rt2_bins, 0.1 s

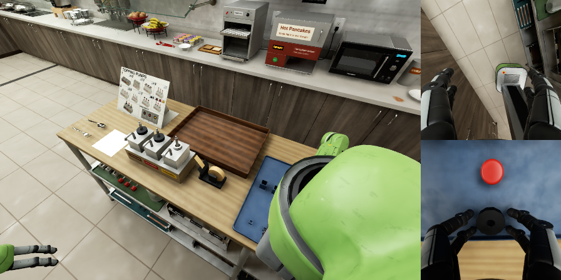R 233 -744 19, 0 0 -100, 90 43 0, 58, tips 18 -37 146, 18 37 146, -18 37 147, -18 -37 146. L 469 317 190, 0 0 -100, 0 -100 0, 126, tips 18 74 147, 18 -74 147, -18 -74 147, -18 74 147. Base. Head -35 45. Camera 99 -49 797, 58 -40 -71, -57 -82 0

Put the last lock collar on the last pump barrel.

0 128 128 128 128 128 128 150 128 132 128 128 124 128 128 123 128 128 132 128 128 128 128 128 128 128 0 128 128 128 128 128 128 128 128 128 128 128 128 128 128 128 128 128
